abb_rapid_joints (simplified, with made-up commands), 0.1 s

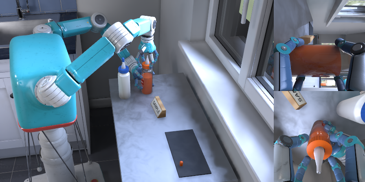R joints 128 20 -115 61 -39 75 133, 524 -7 178, 0 0 -100, -12 99 0, 59, tips 0 -36 123, 36 0 123, 0 36 123, -36 0 123. L joints 92 37 -122 82 -111 -53 69, 523 -5 73, 12 -99 0, 71 9 70, 80, tips 0 49 123, 48 0 123, 0 -45 123, -46 0 123. Torso joints 327. Base. Camera 35 -1300 968, 26 78 -57, 94 -33 -2
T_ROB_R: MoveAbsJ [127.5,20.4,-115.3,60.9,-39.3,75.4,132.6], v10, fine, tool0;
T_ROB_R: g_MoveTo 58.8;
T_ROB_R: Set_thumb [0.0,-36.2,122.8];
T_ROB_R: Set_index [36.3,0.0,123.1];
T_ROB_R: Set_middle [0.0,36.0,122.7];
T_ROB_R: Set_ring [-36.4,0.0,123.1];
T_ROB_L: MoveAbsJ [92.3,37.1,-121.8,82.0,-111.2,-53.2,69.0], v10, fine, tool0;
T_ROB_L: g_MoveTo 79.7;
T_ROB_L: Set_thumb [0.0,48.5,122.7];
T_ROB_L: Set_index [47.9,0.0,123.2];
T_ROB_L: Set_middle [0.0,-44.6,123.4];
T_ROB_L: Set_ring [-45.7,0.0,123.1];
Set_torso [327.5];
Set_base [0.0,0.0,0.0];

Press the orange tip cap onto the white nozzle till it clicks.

T_ROB_R: MoveAbsJ [129.4,21.7,-114.4,59.9,-38.6,78.5,131.9], v150, fine, tool0;
T_ROB_R: g_MoveTo 58.7;
T_ROB_R: Set_thumb [0.0,-36.0,122.8];
T_ROB_R: Set_index [36.4,0.0,123.0];
T_ROB_R: Set_middle [0.0,35.5,122.7];
T_ROB_R: Set_ring [-37.0,0.0,123.1];
T_ROB_L: MoveAbsJ [92.4,37.2,-121.7,82.1,-111.2,-53.1,69.0], v20, fine, tool0;
T_ROB_L: g_MoveTo 65.0;
T_ROB_L: Set_thumb [1.0,38.4,122.1];
T_ROB_L: Set_index [19.3,-10.0,117.7];
T_ROB_L: Set_middle [9.0,-18.6,117.4];
T_ROB_L: Set_ring [-28.1,-10.0,120.4];
Set_base [-0.2,0.0,0.0];
